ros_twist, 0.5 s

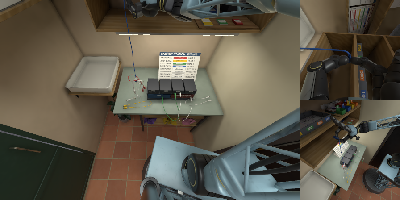R 587 503 769, 30 95 -1, 0 1 100, 3, tips 0 -16 158, 30 126 156, 0 11 159, -30 125 157. Base. Camera 8 223 896, 53 16 -83, 28 -96 0

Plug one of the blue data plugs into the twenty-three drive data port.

twist: {linear: {x: 0.000, y: 0.000, z: 0.000}, angular: {x: 0.00, y: 0.00, z: 0.00}}
gripper: {position: 0.000}
thumb: {thumb_x: 0.000, thumb_y: 0.000, thumb_z: 0.000}
index: {index_x: 0.000, index_y: 0.000, index_z: 0.000}
middle: {middle_x: 0.000, middle_y: 0.000, middle_z: 0.000}
ring: {ring_x: 0.000, ring_y: 0.000, ring_z: 0.000}
cmd_vel: {linear: {x: 0.000, y: 0.000}, angular: {z: 0.000}}
